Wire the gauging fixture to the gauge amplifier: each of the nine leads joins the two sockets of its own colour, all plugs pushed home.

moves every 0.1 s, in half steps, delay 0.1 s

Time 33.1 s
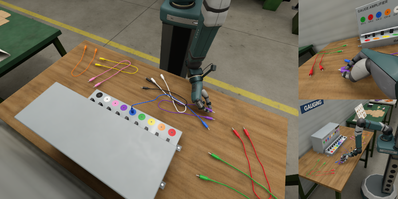C556 R573651338563556446435500424001t515536624i516558625m507544564e557536390

R454478460501510502500
R450476468500508506500
R443470474500506513500
R438464482500502521500
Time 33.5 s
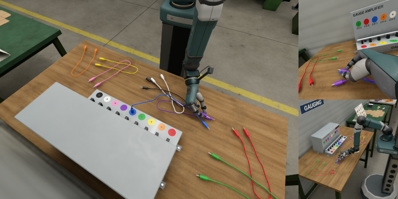C556 R564647330558557442430499429001t515536624i516558625m507544563e551532391

R432458490501500529500
R424452499502500533500
R420448504505498534500
R422448506505498536500
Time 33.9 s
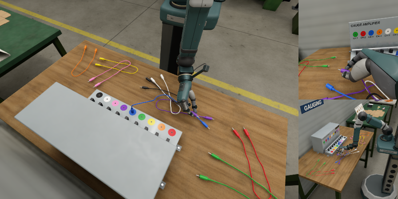C556 R550639327547567442431487429001t515536624i516558625m507544563e544523395

R424450505507496536500
R428454506508496537500
R435456506510494537500
R441460506509492535500
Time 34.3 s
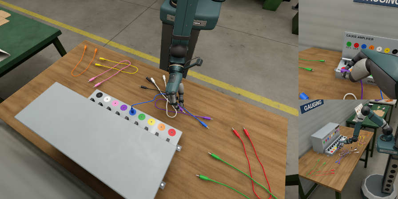C556 R535630328532578446437475427001t515536624i516558625m507544563e537512404

R445462507509490535500
R450468507509490535500
R450472507511490534500
R447480506511490534500
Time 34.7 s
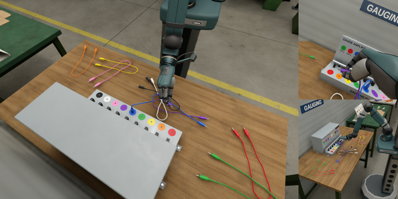C556 R522621330512588453451464420001t515536624i516558625m507544563e534505411

R445486507511490534500
R445492507513490534500
R445496507515490533500
R444498507513490534500
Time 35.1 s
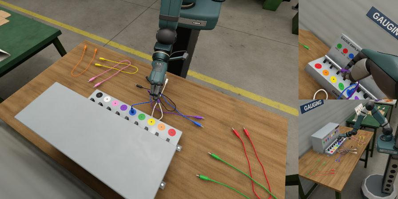C556 R510619332493592461467461414001t515536624i516558625m507544563e531502415

R442500508513488534500
R442502510515488533500
R444500509517488533500
R444500509516488531500
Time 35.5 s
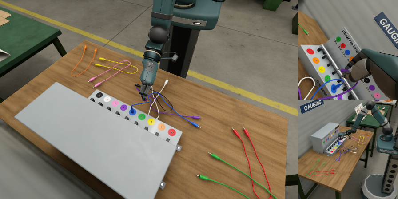C556 R498619334474591469484464408001t515536624i516558625m507544563e527502416

R442500508516488531500
R442502508516488531500
R444504509517488533500t502512496m500501500
R450510507516486531500
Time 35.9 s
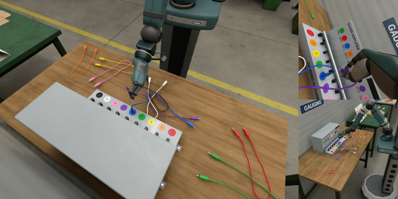C556 R486619336457587476499473404001t515536624i516558625m507544563e524503417

R458520507516484531500
R470534505518482530500
R482546504517480528500
R494554502514482525500
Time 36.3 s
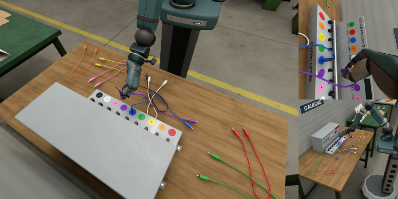C556 R477622337441578480515486402001t516536624i516558625m507545563e520506415

R501556502510484520500
R503546501507490515500
R500532500504494507500
R500516500
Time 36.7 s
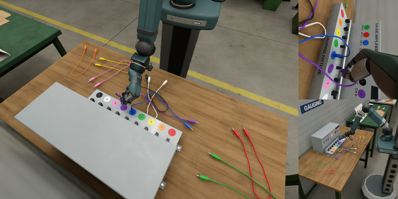C556 R476633337432570479527497404001t516536624i516558625m507545563e517514409

hold
hold
R500500500
hold
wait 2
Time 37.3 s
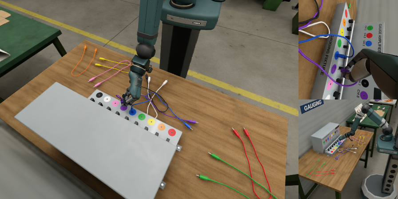C556 R475635337432570479528498404001t516536624i516558625m507545563e517515408

R501510502503496503500
R501520502504494507500t502511497
R501520502
R500514500t501512496i502489496
R500510500
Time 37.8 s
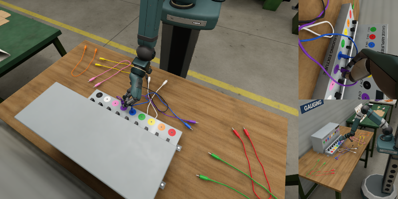C556 R476638338430568478531501405001t516535624i516558625m507545563e516517406

R498510501
hold
hold
hold
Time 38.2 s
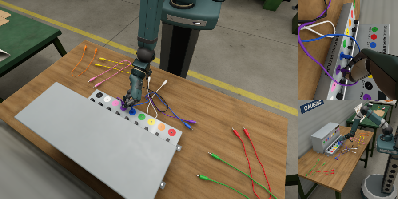C556 R475639338430568478531501405001t515536624i516558625m507545563e516519406

R498500501502504493500t501517494i502484494
R497500499505508484500t502518494i503483494
R497500499507512481500i503483493
R497500499505512482500
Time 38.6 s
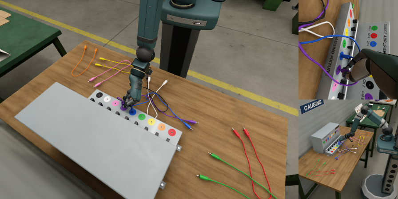C556 R476640338433572481528501404001t515536624i516559625m507545563e516518406

R497504499503508489500
R498508501
R499512503
R499516504
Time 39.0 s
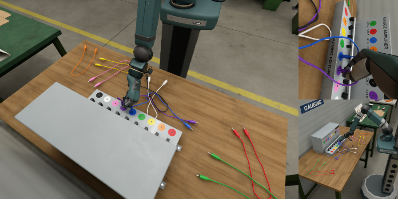C556 R475640338439578486523501403000t514536624i516558625m507545563e516517407

hold
hold
hold
R497502499502504493500
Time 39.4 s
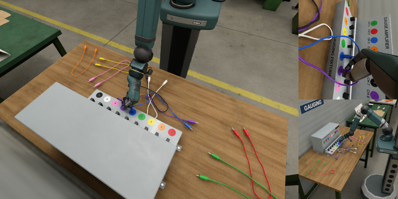C556 R475641338439578486522500403000t514537624i516559625m507545563e515518406

R495494497503508489500t502513496i502487496m500500502
R492492496502512487500t501504499i501495499m500499503
R492490496502512485500t501498500i500501500m499499509
R494488495502512485500t501497500i500502500m499499506
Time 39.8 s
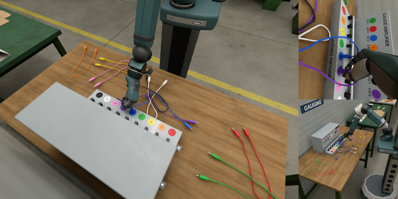C556 R475641338443582490518500402001t515536624i516559625m507545565e515517407

R494488495502510487500t500497500m500500503
R495492497501506491500m500500502
Rt499500500m500500502
hold
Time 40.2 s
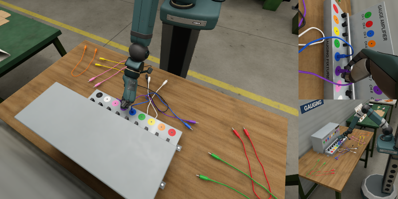C556 R474639337450587495510500401005t516532625i516561625m506544570e515516408

Rt500506500i500495500m500500503
R501500502500500500500
Rt500504500i500495500
Rt501512496i502488496m500500499
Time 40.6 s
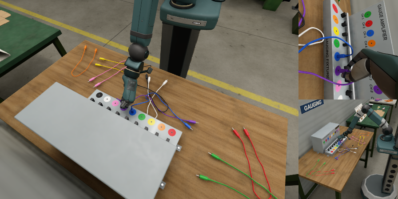C556 R474639337450587495510500401002t515535625i515560626m506544574e515516408

Rt503524490i505476489m500500497
Rt504533483i507468482
Rm500500497
R501504502t504533484i507468483m500500497
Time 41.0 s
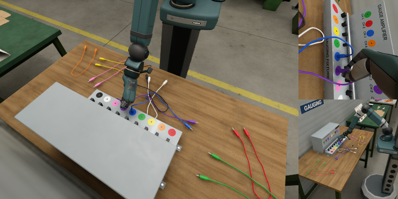C556 R474639337450587495510500401000t515536624i516558625m506544572e515516408

R501508504m500500497
R502514506m500500497
R502518508500500500500
R503522510m500500497
